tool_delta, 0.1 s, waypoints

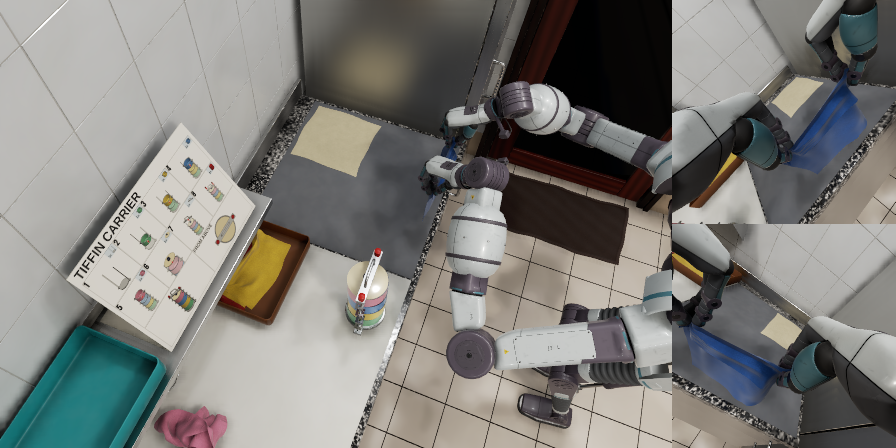R 363 1311 1077, -9 100 3, -94 -10 33, 0, tips 19 47 154, 28 63 155, 6 61 154. L 292 1314 906, -10 99 5, 72 10 -69, 0, tips 21 -48 153, 31 -64 155, 6 -62 155. Base. Camera 1519, 0 86 51, 100 0 0

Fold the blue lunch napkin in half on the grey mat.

R500500499500500500500t505528490i500481493m501493496 L499500500500500499500t503475490i498518492m501508496 B500500500
